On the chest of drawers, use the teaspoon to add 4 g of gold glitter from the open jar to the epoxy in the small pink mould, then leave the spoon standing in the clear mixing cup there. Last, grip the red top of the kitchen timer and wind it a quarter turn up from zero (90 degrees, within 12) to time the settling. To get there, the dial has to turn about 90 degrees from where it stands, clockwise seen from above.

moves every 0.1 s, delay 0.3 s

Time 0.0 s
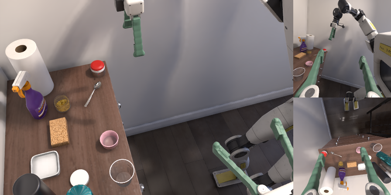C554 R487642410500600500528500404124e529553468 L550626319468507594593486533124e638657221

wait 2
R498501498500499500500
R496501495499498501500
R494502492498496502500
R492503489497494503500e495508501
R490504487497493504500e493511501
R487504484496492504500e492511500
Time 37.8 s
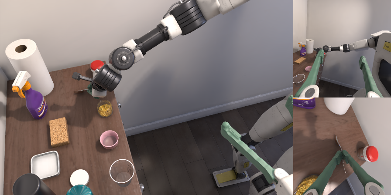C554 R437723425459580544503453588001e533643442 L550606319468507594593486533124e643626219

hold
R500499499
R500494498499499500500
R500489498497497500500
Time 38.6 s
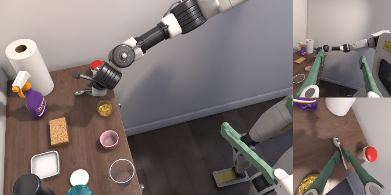C554 R437721424458581542501455589016e534644445 L549606319468507595593486533124e643626219

R500499500481484497500
R501499500483485498500
R501499500487489499500
R501500500491493499500
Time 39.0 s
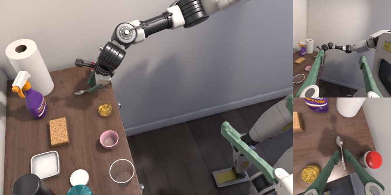C554 R438719424455589510480479596016e540650460 L550606319468507594593486533124e643626219

R500499500495496499500
hold
R500500499
hold
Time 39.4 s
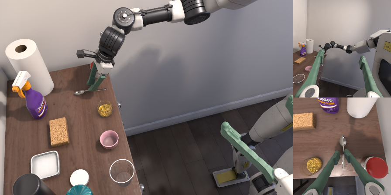C554 R438719424457589485464498593016e542650466 L550606319468507594593486533124e643626219

hold
hold
R499500500498501505500
R498500500496502510500
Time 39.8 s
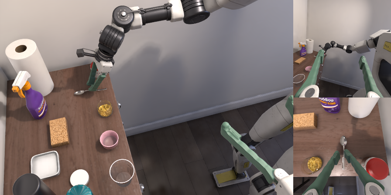C554 R438719424458589483462500593016e542650466 L549606319468507594593486533124e643626219

R499501500494503516500
R498500500493504522500
R499500499492504524500e543525523
R499498499492504523500
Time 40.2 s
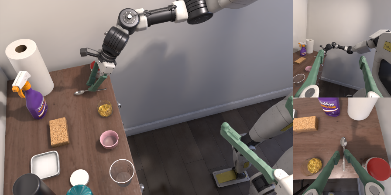C554 R438719424451585482464500593016e546653470 L549606319468507594593486533124e643626219

R499499501494504518500
R499499502496503513500
R500500501498501507500
R500500500
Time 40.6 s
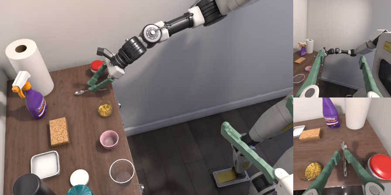C554 R437719423424561477470500595016e562663479 L550606319468507594593486533124e643626219

hold
R500501500500500501500
hold
hold
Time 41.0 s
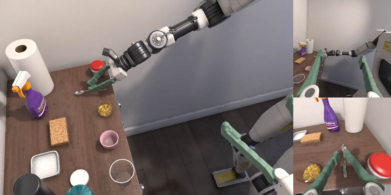C554 R437718424419554476472500596016e567665480 L550606319468507594593486533124e643626219

R497502502500503500503
R495505503500506500503
R497509502500505500500
R499512501500503500500
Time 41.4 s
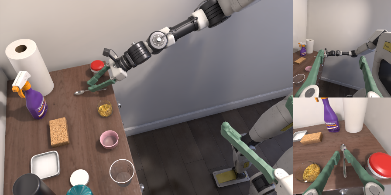C554 R436718424418553477472499596016e567665480 L550606319468507594593486533124e643626219

R500510501
R500507500
R500504500
hold
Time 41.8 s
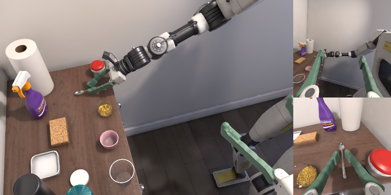C554 R435723425417553482478500598019e567666476 L549606319468507594593486533124e643626219

R500501500
hold
hold
hold
R500501500500500500481
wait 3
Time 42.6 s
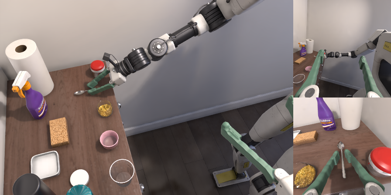C554 R435724425417553482478500598019e567667475 L550606319468507594593486533124e643626219

hold
hold
hold
hold
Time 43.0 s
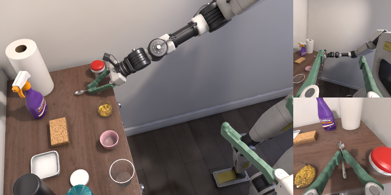C554 R435724425417553482479500598005e567667475 L550606319468507594593486533124e643626219

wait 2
R500491500
R501481499500501499500
R503469497500503497500e501499504
R506461494501507495500
R511461488501512492500
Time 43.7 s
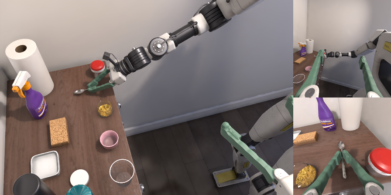C554 R436722425417553482479500598004e567667476 L549606319468507594593486533124e643626219

R515465483501517490500
R518471479501520488500
R520478476500522486500
R520485474498523485500
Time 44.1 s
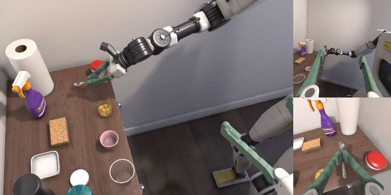C554 R439706421421561494492500600004e566666475 L550606319468507595593486533124e643626219

R519489474497524485500
R517492475496524485500
R516495475495523485500
R517498474493523486500
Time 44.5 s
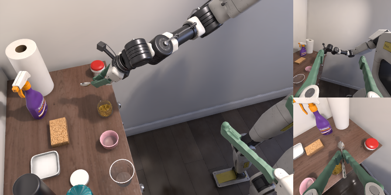C554 R448697411436575516525501597004e555663462 L550606319468507595593486533124e643626219

R516500475492523488500
R514505477492521489500
R513509480492519491500
R509511486494513494500
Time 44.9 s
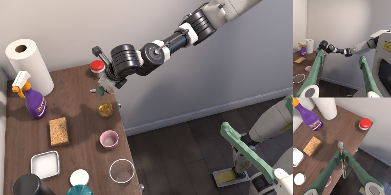C554 R454695401458587526554500584004e544656444 L549606319468507594593486533124e643626219

R505512493497507497500
R503509497499503499500
hold
R500500500499500500500
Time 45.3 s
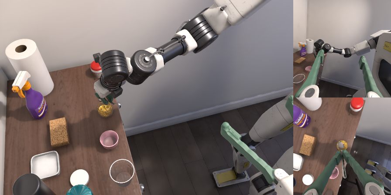C554 R460699392479595524575500566004e542652430 L549606319468507594593486533124e643626219

hold
hold
R499505501499500498500
R498510502496500497500
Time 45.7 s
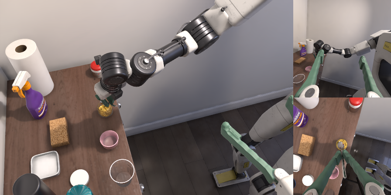C554 R460701392480595523577500564004e543652428 L550606319468507594593486533124e643626219

R497514502495500496500
R497516503495500496500
R496516503496500497500
R496516504497500498500
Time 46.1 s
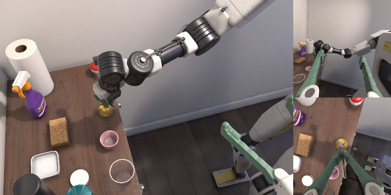C554 R460704393483597520577500564004e544652427 L549606319468507594593486533124e643626219

R496514505
R497511504
R499506502
hold
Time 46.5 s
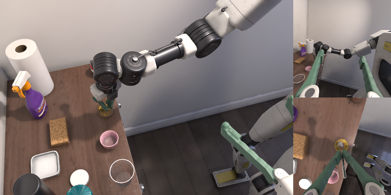C554 R458711394488598514577500564004e544652424 L549606319468507594593486533124e643626219

R499500500
hold
R500500500
hold
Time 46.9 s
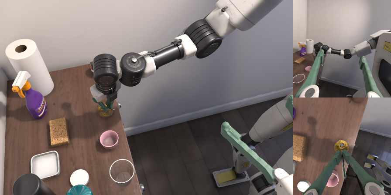C554 R458713395488598514577500564004e545653424 L550606319468507594593486533124e643626219

R500500500500500500518
R500500500
hold
hold
